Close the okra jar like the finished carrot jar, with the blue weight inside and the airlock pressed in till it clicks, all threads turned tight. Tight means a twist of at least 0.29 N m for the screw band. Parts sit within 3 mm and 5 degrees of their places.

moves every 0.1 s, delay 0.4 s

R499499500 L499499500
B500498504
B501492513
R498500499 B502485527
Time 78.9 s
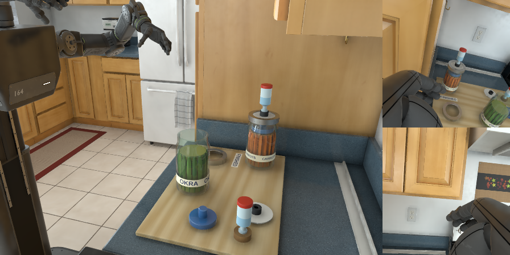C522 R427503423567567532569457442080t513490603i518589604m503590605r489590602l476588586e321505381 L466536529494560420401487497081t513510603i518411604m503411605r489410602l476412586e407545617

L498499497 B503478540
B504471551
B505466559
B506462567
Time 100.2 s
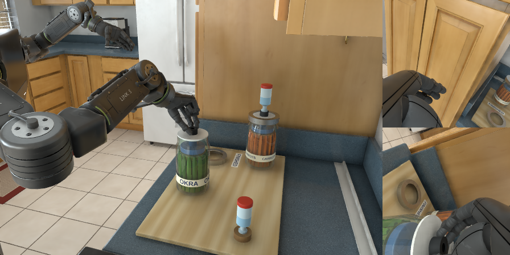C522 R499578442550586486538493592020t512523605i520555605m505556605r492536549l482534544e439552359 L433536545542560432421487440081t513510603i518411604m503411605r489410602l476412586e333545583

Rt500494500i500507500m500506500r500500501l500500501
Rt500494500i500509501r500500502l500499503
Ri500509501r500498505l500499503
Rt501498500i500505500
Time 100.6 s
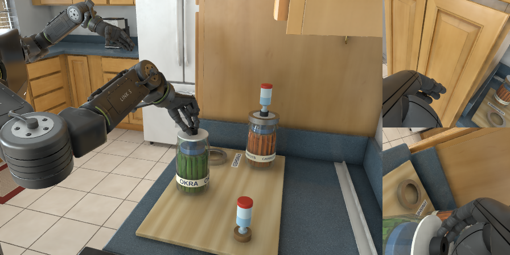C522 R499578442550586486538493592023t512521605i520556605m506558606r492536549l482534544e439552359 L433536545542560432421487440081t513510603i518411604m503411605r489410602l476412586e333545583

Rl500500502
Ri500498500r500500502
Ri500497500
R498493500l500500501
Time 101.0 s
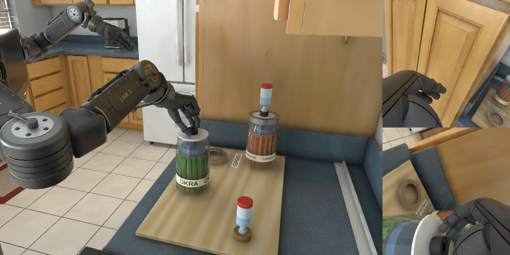C522 R499578442550586486538493592037t512515605i520566606m506564606r492534552l482533547e439552359 L433536545542560432421487440081t513510603i518411604m503411605r489410602l476412586e333545583

R496486501500502501500l500500501
R496477509501507503500
R498474518503513505500
R503480533505521508500e530490542
R509491545506527510500e535484555
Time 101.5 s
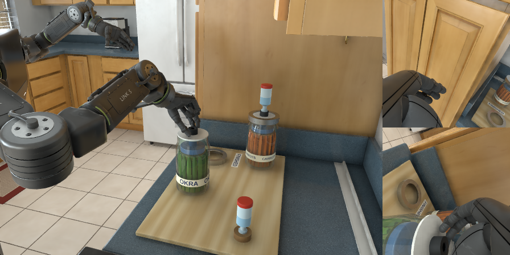C522 R499577442550586486538493592036t513515605i520564605m506564606r492534555l482533549e439552359 L433536545542560432421487440081t513510603i518411604m503411605r489410602l476412586e333545583

R513505551507531510500e534477560
R516517550508532509500e528478560
R517527546510533508500e521482556
R518533541511533507500e516485555
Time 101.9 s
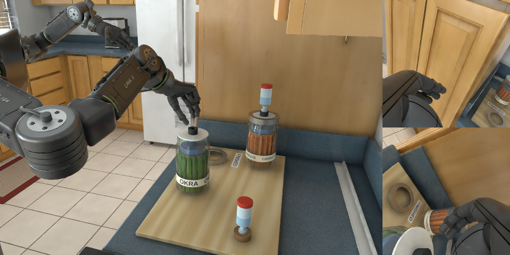C522 R498570447543589483550493586036t513515605i520564605m506564606r492534555l482533549e445551366 L433536545542560432421487440081t513510603i518411604m503411605r489410602l476412586e333545583

R518538537512533507500e512486554
R518542534513533505500e508491553
R518544531514533504500e505493553
R518545529514532503500e501499552
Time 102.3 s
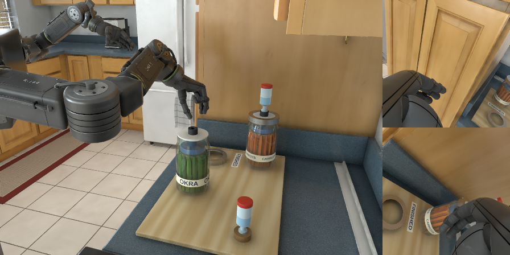C522 R503575464524595479578494562036t513515605i520564605m506564606r492534555l482533549e455544386 L433536546542560432421487440081t513510603i518411604m503411605r489410602l476412586e334545583

R517545526514531501500e498510552
R516543523513530500500e494520549
R512538518511525500500
R508531513509519499500
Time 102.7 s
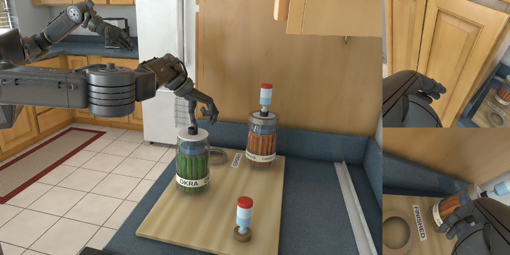C522 R509589476510598485596495528036t513515605i520564605m506564606r492534555l482533549e458540404 L433536546542560432421487440081t513510603i518411604m503411605r489410602l476412586e334545583

R505520507506512499500
hold
hold
hold
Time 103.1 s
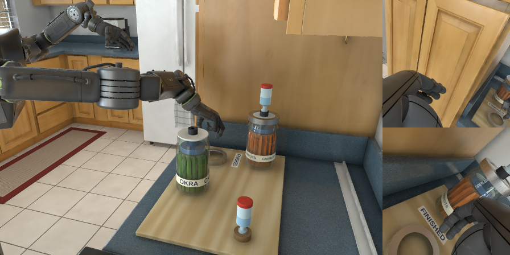C522 R514603485505600497600495493036t513515605i520564605m506564606r492534555l482533549e457544420 L433536546542560432421487440081t513510603i518411604m503411605r489410602l476412586e334545583

hold
hold
hold
hold
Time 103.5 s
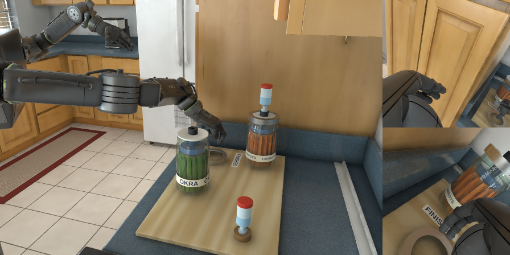C522 R516608488506600502598495482036t513515605i520564605m506564606r492534555l482533549e456548424 L433536546542560432421487440081t513510603i518411604m503411605r489410602l476412586e334545583

R499499498
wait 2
Rt500499500i500502500
Rt500488501i500514499m500508500r499500505l501499502
Rt499471497i499531494m499524497r498507525l500500515
Rt499462489i498537489m498534493r495537541l497516534
Rt498467484i498531485m498535487r497566530l493552532
Rr498565508l491570505
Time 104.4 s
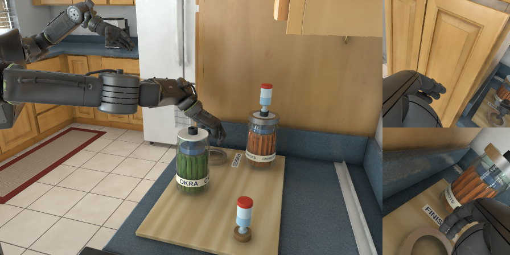C522 R516608488506600502598495482038t513514605i520565605m506564606r492534555l482533550e456548424 L433536546542560432421487440081t513510603i518411604m503411605r489410602l476412586e334545583

Rt501491492m499513492r502538494l492553487
Rr502517492l499525483
Rm500503498r501508495l501507492
R501504498t501505504i500495505m500494505r501497503l504495504
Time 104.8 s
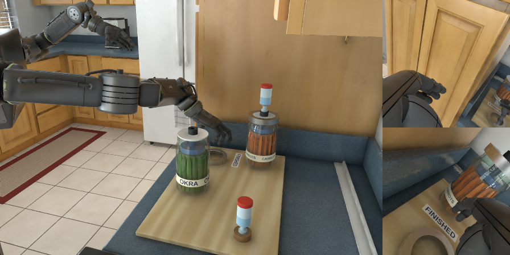C522 R516608488506600502598495482080t511474594i518606593m504602597r487582598l477565589e456548424 L433536546542560432421487440081t513510603i518411604m503411605r489410602l476412586e334545583

R504512497t500510508i500489509m500488509r500493506l502495505
R505519496t500508507i499500500m500500499r500496503l501498502
R504523496t500504502i500498500m500500499r500497503l500499501
R502522497t500498499i500495504m500496503r500496503l500497503
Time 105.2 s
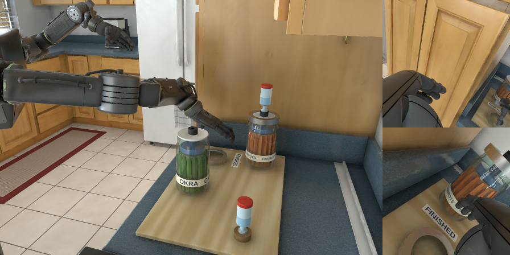C522 R516608488506600502598495482080t513469589i518610590m503610591r489609589l474604572e456548424 L433536546542560432421487440081t513510603i518411604m503411605r489410602l476412586e334545583

R500520498t500499499i500496503m500496504
R499516499t500501500i500496503m500496503
R499512499t500503502i500497502m500497502
R499508499t500504502i500499500m500499500
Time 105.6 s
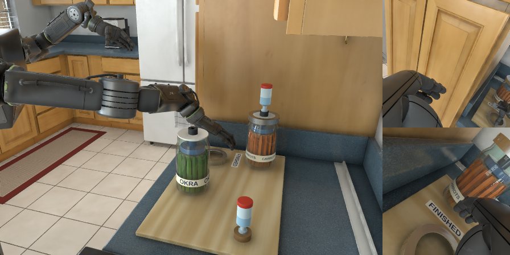C522 R518614487506600502598495482080t513477596i518604594m503605595r489603595l476599577e455551426 L433536546542560432421487440081t513510603i518411604m503411605r489410602l476412586e334545583

R499504498t500503502i500498501m500498501
Rt500500501
Rt500501500i500501500m500499500
Rt500505502i500498501m500499500
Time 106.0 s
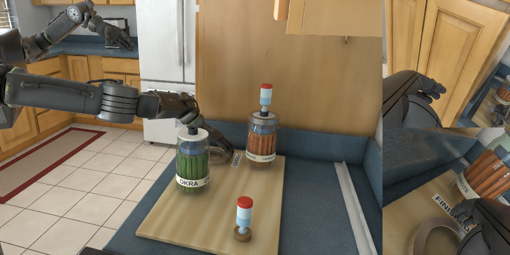C522 R518620487506600502598495482080t513478597i518599598m503600599r489599597l476596580e454555427 L433536546542560432421487440081t513510603i518411604m503411605r489410602l476412586e334545583

Rt500501500i500500501m500501500
Rt500502501i500499500m500500501r500495503l500496503
Rt500502502i500496503m500496503l500495504
Rt500508504i500491505m500490505r500490505l501492506
Rt500509504i500488505m500488504r500489503l501492505
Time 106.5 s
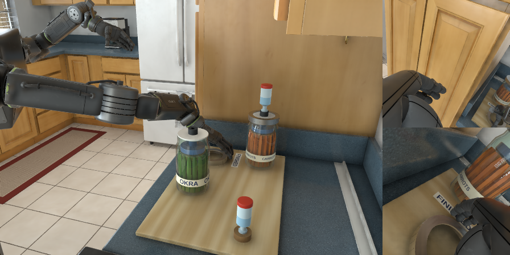C522 R518621487506600502598495482080t513482599i518598599m503598600r489599597l476596580e454556427 L433536546542560432421487440081t513510603i518411604m503411605r489410602l476412586e334545583

Rt500508503i500493503m500494502r500495502l500495503
Rt500499500i500501500m500501500
Rt499504501i500501500m500501500r500499500
Rt499507501i500497501m500499500r500499500
